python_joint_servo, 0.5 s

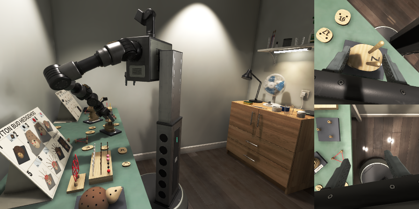R joints 115 34 -124 134 -71 -9 36, 443 -281 322, 22 -13 -97, -52 -86 0, 72. L joints 54 53 -101 119 -36 -10 -143, 300 173 103, -11 -59 -80, -98 18 1, 67. Torso joints 876. Base. Camera -544 1042 480, 45 -87 -22, -89 -46 2
right.servo_j([2.015, 0.589, -2.162, 2.341, -1.238, -0.161, 0.635])
right.gripper.move(0.072)
left.servo_j([0.940, 0.925, -1.761, 2.082, -0.627, -0.174, -2.489])
left.gripper.move(0.067)
torso.move(0.876)
base.move(0.000, 0.000, 0.000)

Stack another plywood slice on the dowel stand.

left.servo_j([0.894, 0.902, -1.767, 2.013, -0.589, -0.167, -2.546])
left.gripper.move(0.057)
